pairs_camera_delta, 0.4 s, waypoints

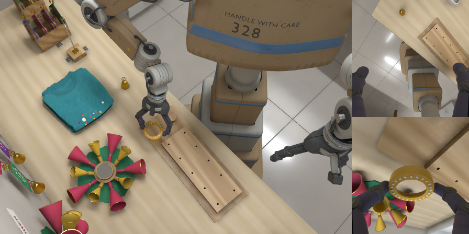R -79 44 1135, -12 72 68, 95 28 -13, 62, tips 0 -38 145, 0 40 146. L 302 100 740, -2 43 90, -100 -9 3, 126, tips 0 75 146, 0 -74 147. Base. Camera 1130, 2 -43 -90

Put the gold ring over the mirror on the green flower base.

R: position x=-77 y=+79 z=-67 rotation rx=+0.4 ry=-9.1 rz=-25.1 grip=-15 thumb thumb_x=+0 thumb_y=+42 thumb_z=-16 index index_x=+0 index_y=-59 index_z=-29 | L: position x=+0 y=+0 z=+0 rotation rx=+0.0 ry=-0.1 rz=+0.0 | base forward=+0 left=+0 turn_left=+0.0
